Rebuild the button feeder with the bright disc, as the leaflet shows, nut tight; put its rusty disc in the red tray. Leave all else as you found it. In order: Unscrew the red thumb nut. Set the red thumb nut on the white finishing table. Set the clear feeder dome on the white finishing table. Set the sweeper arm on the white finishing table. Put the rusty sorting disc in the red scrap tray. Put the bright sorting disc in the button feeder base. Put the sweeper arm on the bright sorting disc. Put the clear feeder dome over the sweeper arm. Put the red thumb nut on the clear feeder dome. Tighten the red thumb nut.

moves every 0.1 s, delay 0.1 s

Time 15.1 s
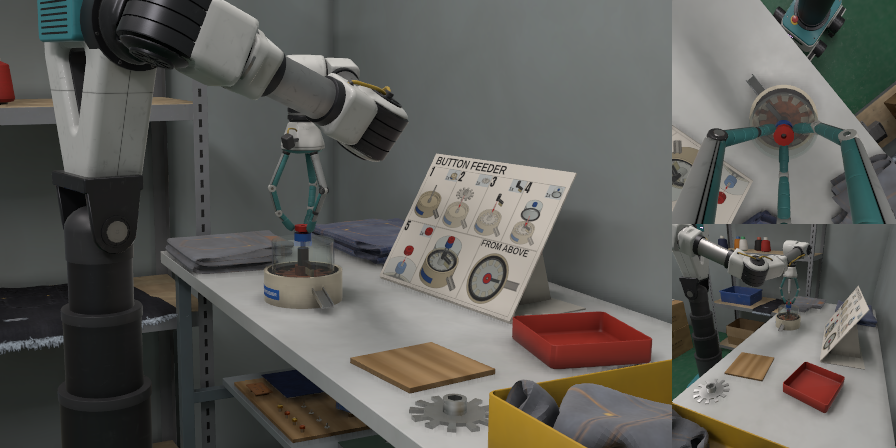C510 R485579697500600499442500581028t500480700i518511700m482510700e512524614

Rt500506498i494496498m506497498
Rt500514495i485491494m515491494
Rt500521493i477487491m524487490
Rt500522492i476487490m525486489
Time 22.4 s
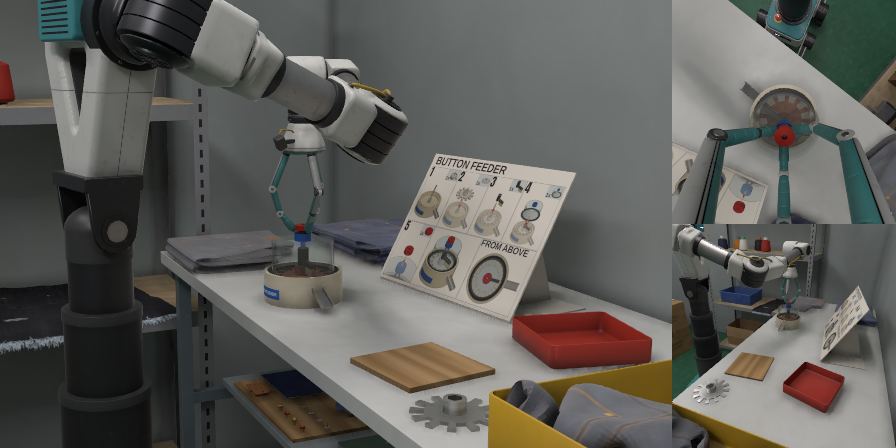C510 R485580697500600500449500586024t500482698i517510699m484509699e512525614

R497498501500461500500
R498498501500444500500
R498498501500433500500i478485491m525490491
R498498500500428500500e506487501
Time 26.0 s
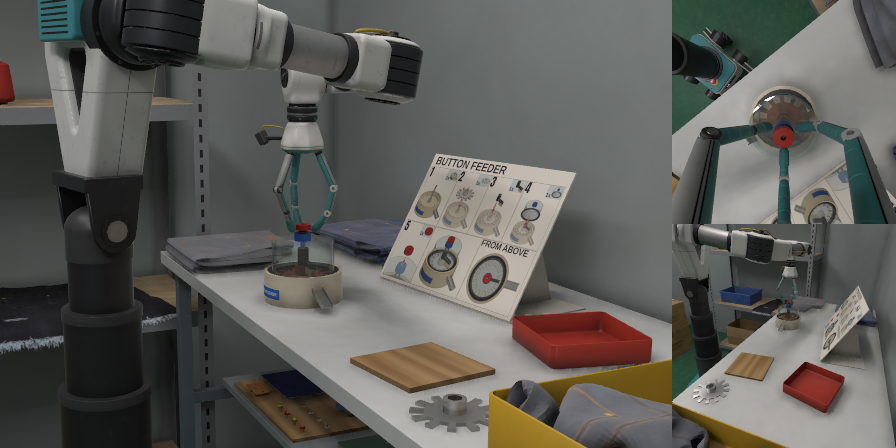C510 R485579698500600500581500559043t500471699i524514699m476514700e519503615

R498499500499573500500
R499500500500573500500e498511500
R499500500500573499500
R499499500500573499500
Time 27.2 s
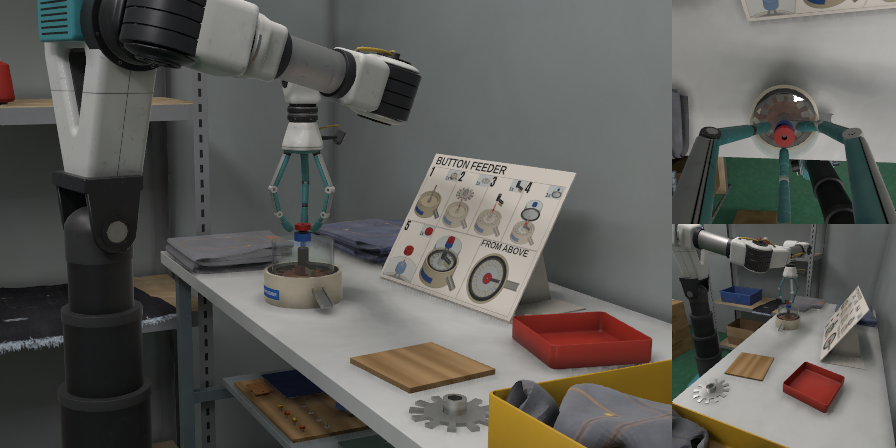C510 R485579698500600500473500404043t500472699i524514699m476514700e517513615

R498499500500573500500
R499499500500572499500
R499499500499572499500
R499500500499572499500
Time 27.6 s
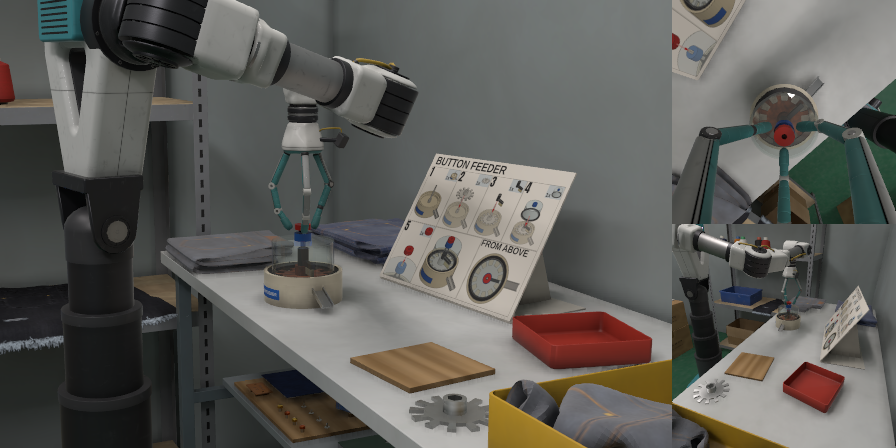C510 R485580697500600500411500454043t500472699i524514699m476514700e516516614

R498499501499573500500
R498500500500573500500t500502500i498499500m502499500
R499499500500573499500t500504500i496498500m504497500
R499499500500571499500t500504500m504497500e492516500
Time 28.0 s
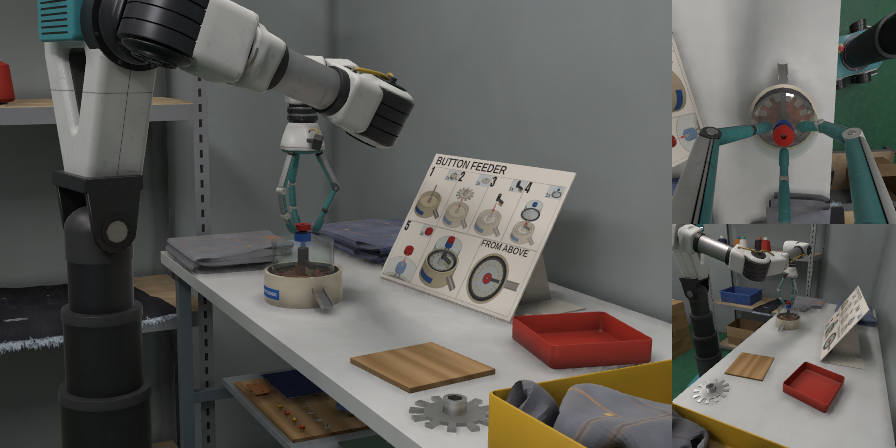C510 R485580697500600500410500544039t500474699i522513699m478513700e514520614

R499499500499559499500t500504500i496498500m504497500
R498499500500545500500t500504500i496498500m505498500
R498500500500527500500t500504500i496498500m505498500
Rt500504500i496498500m505498500
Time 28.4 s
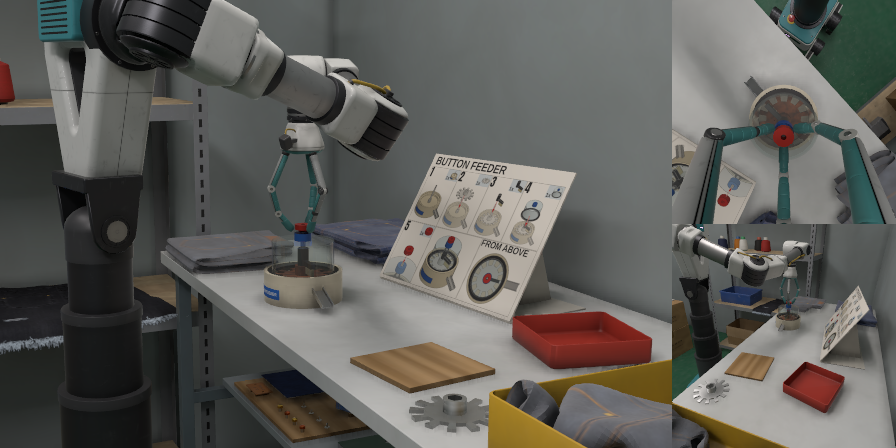C510 R485580698500600500448500586029t500479699i518511699m483511700e512524614

Rt500499500i496498500m500499499
R498499500t500506498i492495497m509494496
Rt500514496i484490494m518489493
Rt500515496
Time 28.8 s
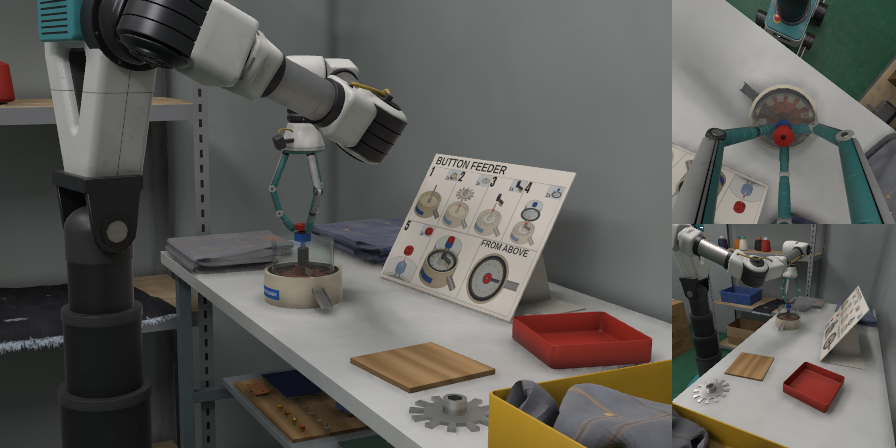C510 R485580698500600500452500588026t500480699i516509699m484510699e512525614

R499499500500495500500
R498499500500486500500t500513496i484491494
R498499500500470500500
R498499500500452500500
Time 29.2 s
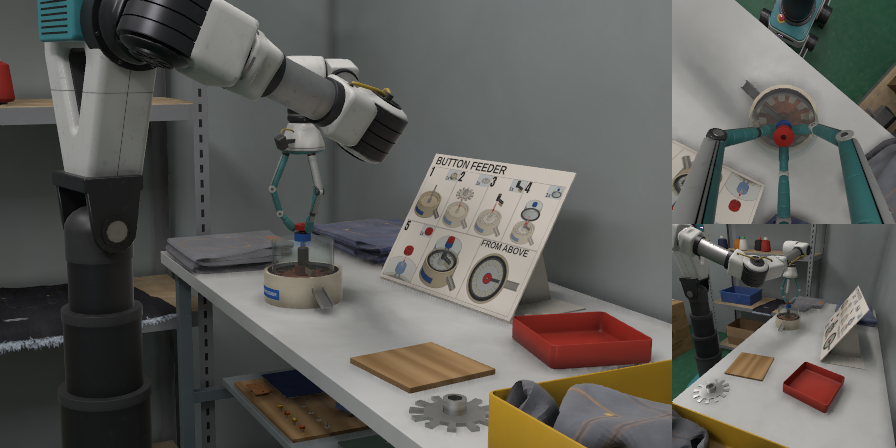C510 R485580697500600500435500576025t500480699i515510699m483509699e513524614

R499499500500438500500
R499498500500431500500
R499499500500428500500
R499499500500427500500i486489494m519492494
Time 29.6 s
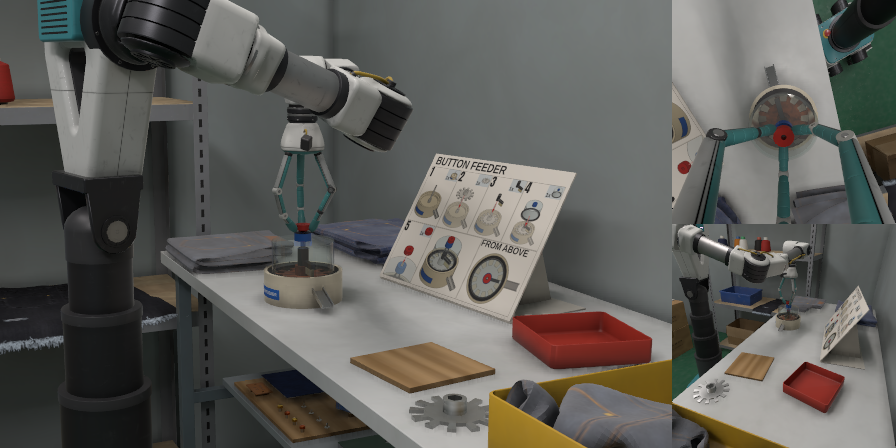C510 R485580697500600500400500510025t500480699i515510699m483509699e515519614

R499499500500427500500
R499498500500427500500
R499498500500427500500e504491499
R499499500500427501500
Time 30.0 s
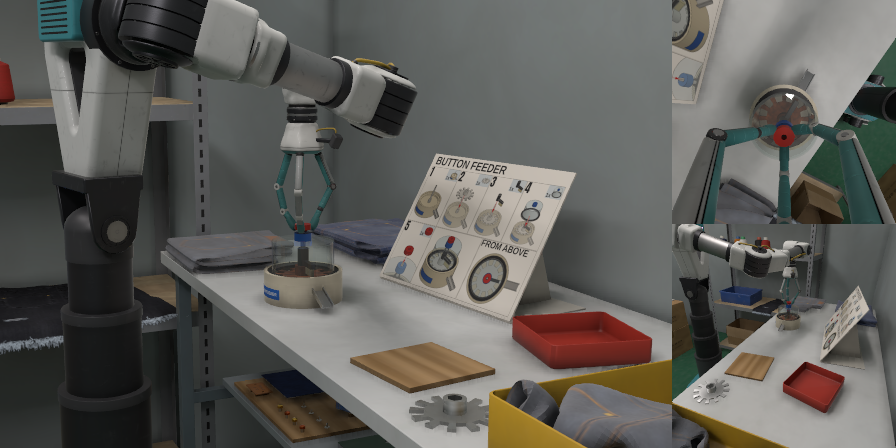C510 R485580697500600500425500433025t500481699i516510699m484510699e517514615

R499499500500428501500
R499499500501428500500
R499498500501427500500
R499498500501427500500i483488493m519490493
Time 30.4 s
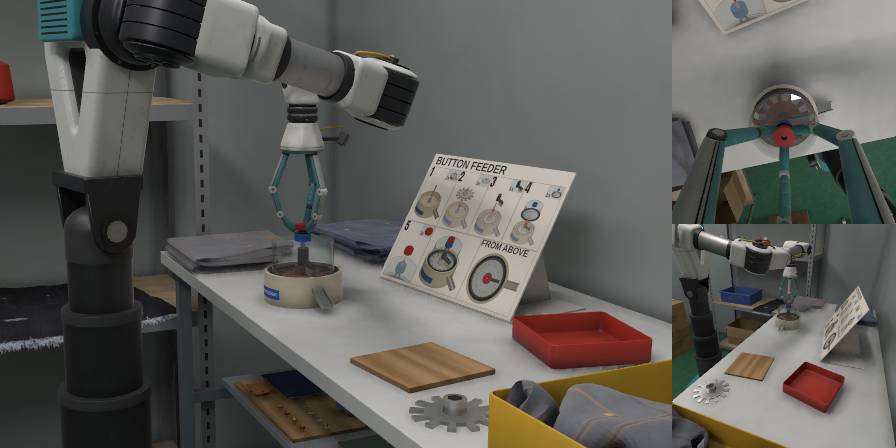C510 R485580697500600500488500401025t500481699i516510699m484510699e518511615

R499499500500427500500t500515495i481487492m522489492
R499499501500427500500t500513496i483489493m519490493
R499498501500427500500t500514495i481487492m522489492
R499498501500427501500t500512496i483489493m519491493
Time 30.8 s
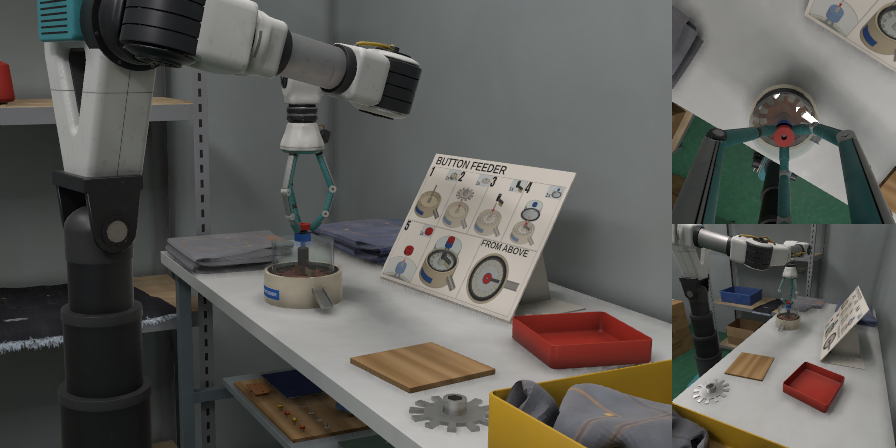C510 R485580697500600499565499424025t500481699i516510699m484510699e519507615

R499498501500427501500t500514496i481487492m522489492
R499498501501427501500t500516495i479485491m525488490
R499498501501427500500t500517494i478485490
R499498501501427500500m526488490e501497500
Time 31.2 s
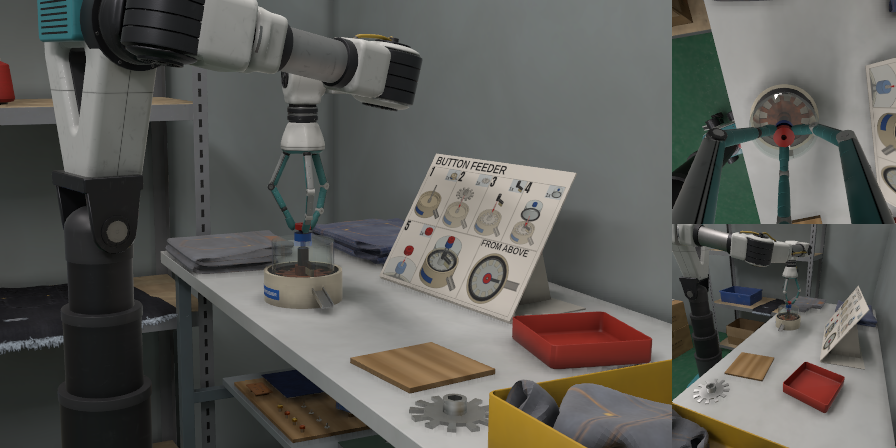C510 R485579697500600500600500496025t500481698i516510699m484510699e519504615

R499498501500427500500
R498498501500427500500
R498498501500427501500
R498498500500427501500
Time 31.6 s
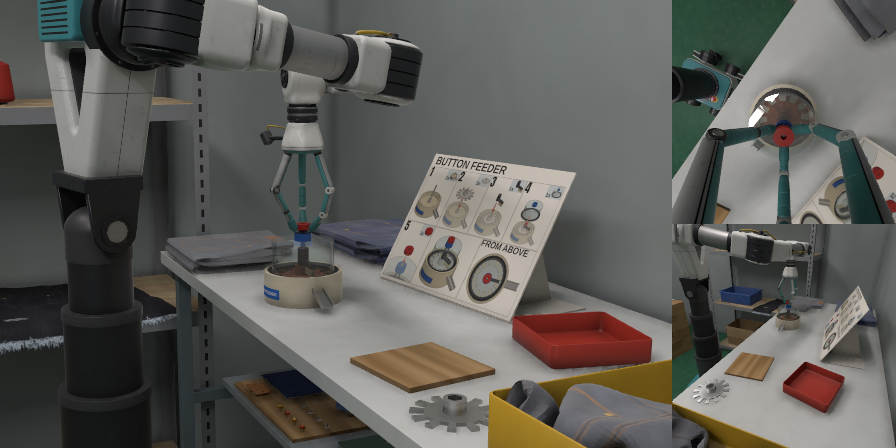C510 R485579697500600500563500578025t500481698i516509699m484509699e520503616

R498498500500435501500t500509498i488493496m513494496
R498498500500447500500t500499500i500499500m500499500
R498498500500470500500i501500500m499500500
R498499500500495500500t500498500i501500500m499501500
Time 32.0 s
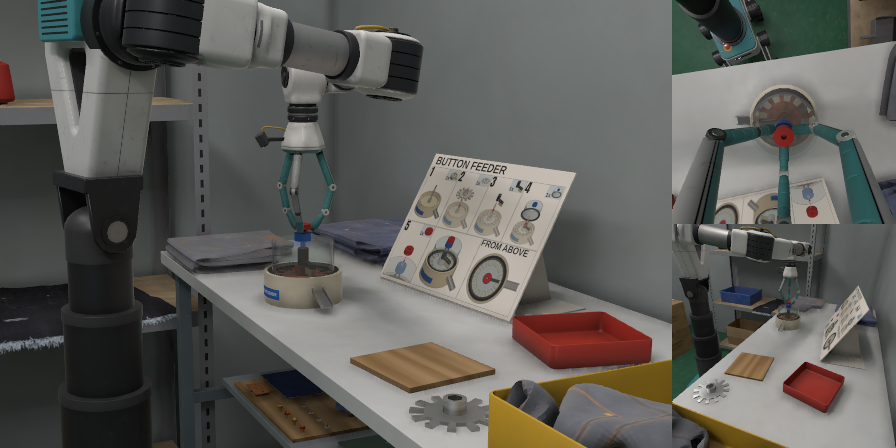C510 R485579697500600500514500599029t500479699i517511699m482509700e520501616

R498499500500521500500t500498500i502500500m499502500
R499499500500544500500t500497500i502501500
R499499500500559500500t500494500i506503500m494504499
R499500500500567500500
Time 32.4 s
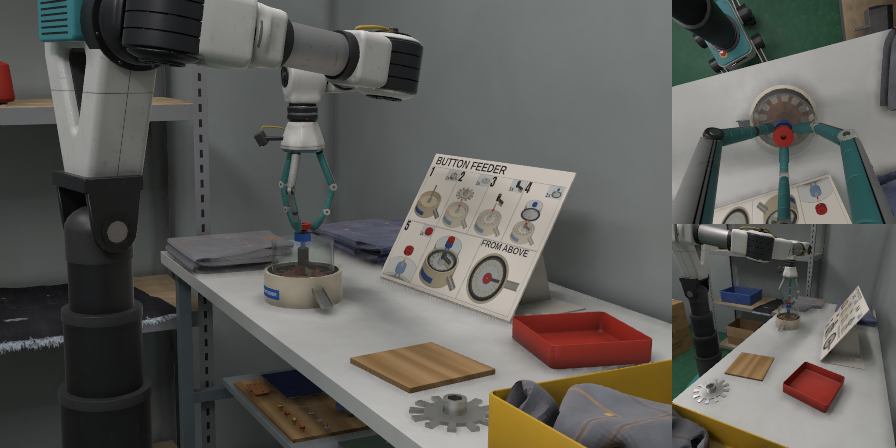C510 R485579697500600500558500582038t500474699i521512699m478513699e520502616

R498500500500570500500t500497501m496502500
R498500500499571500500
R499499500499571499500e498509499
R499499500499571499500
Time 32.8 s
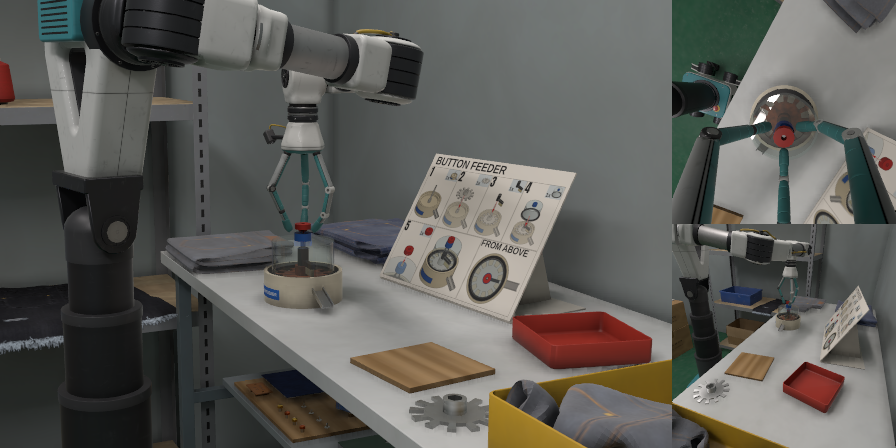C510 R485579697499600500597501525043t500472700i524513699m476514700e519504615

R499499500500570499500
R499499500500570499500
R499499500500571499500
R498499500500571500500
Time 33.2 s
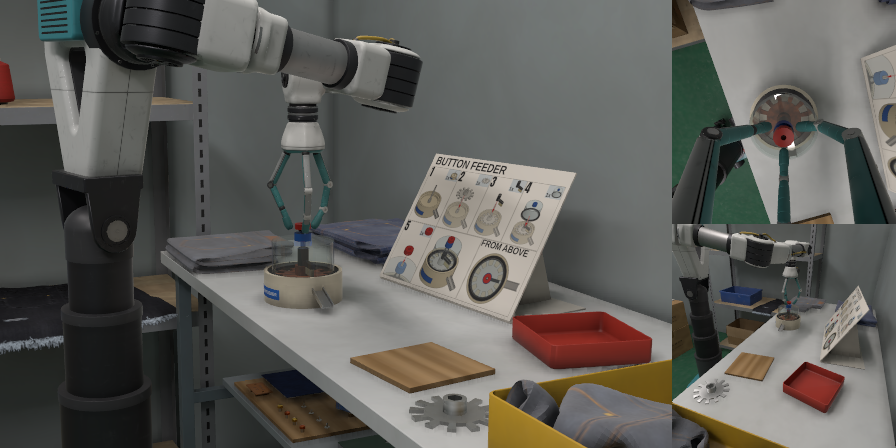C510 R485579697500600500586500448043t500472700i524513699m476514700e519506615

R498499500500571500500
R498499500500571500500
R499499500500571499500
R499499500499570499500e497512499
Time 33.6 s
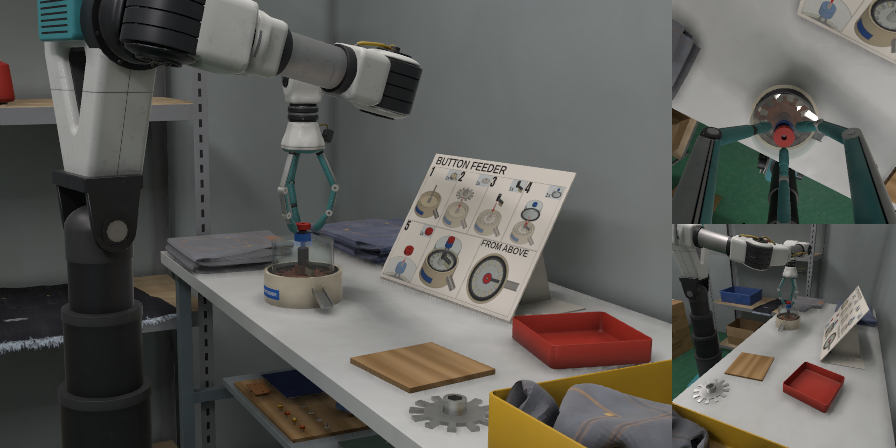C510 R485579697499600500522500402043t500472700i524513699m476514700e519509615

R498499500499570499500
R498500500499570500500
R499499501500571499500
R498499500500571500500
